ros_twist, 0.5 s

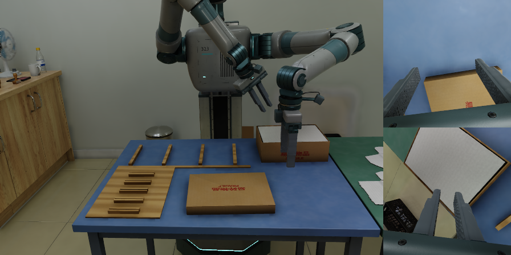R 359 201 203, -22 47 -86, 43 -74 -52, 24. L 671 242 126, -1 0 -100, 100 3 -1, 99. Base. Camera 1677 62 603, -93 -12 -35, -11 99 -5

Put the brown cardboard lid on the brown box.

right_twist: {linear: {x: 0.080, y: 0.000, z: 0.029}, angular: {x: 0.21, y: -0.24, z: 0.66}}
right_gripper: {position: 0.063}
left_twist: {linear: {x: 0.032, y: -0.040, z: -0.124}, angular: {x: 0.01, y: -0.01, z: 0.03}}
left_gripper: {position: 0.099}
cmd_vel: {linear: {x: 0.000, y: 0.000}, angular: {z: 0.000}}
